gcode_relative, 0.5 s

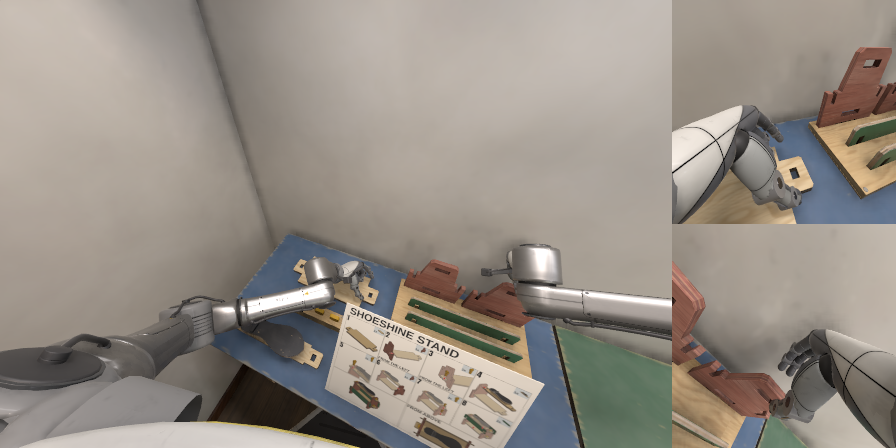R 572 -425 226, -9 -41 -91, 98 -21 0, 46, tips 13 20 134, 25 82 136, 6 82 135, -11 82 131. L 564 -10 65, -14 -57 -81, -97 24 0, 52, tips 11 -4 134, 16 -98 135, 7 -47 80, -11 -43 71. Base. Camera 135 15 804, 69 14 -71, 20 -98 0

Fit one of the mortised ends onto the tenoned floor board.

T1 G91 G1 X-2.0 Y-11.3 Z-49.1 A0.0 B0.0 C0.0 S46.1
T2 G91 G1 X-2.6 Y-10.7 Z-41.3
